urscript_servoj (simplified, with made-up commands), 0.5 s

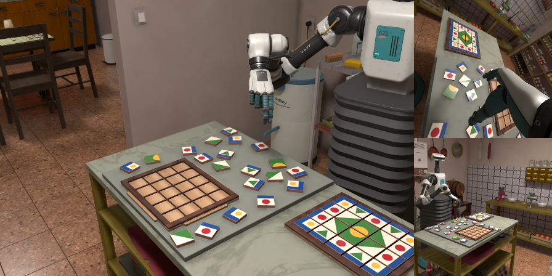R joints 13 45 135 65 -95 -6, 400 -254 214, 0 -5 -100, 70 71 -3, 96, tips 15 -12 123, 23 106 124, 6 106 125, -10 40 66, -22 39 60. Torso joints 384. Base. Camera 1450 463 751, -65 -61 -45, -67 74 -3
servoj([0.2317, 0.7794, 2.3505, 1.1285, -1.6545, -0.1040])
rq_move(0)
set_thumb([0.015, -0.012, 0.123])
set_index([0.023, 0.106, 0.124])
set_middle([0.006, 0.106, 0.125])
set_ring([-0.010, 0.040, 0.066])
set_little([-0.022, 0.039, 0.060])
set_torso([0.384])
set_base([0.000, 0.000, 0.0000])

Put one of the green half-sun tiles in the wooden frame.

servoj([0.0812, 0.5353, 2.3685, 0.9273, -1.6789, -0.2593])
set_little([-0.021, 0.040, 0.060])
set_base([0.000, 0.000, 0.0002])
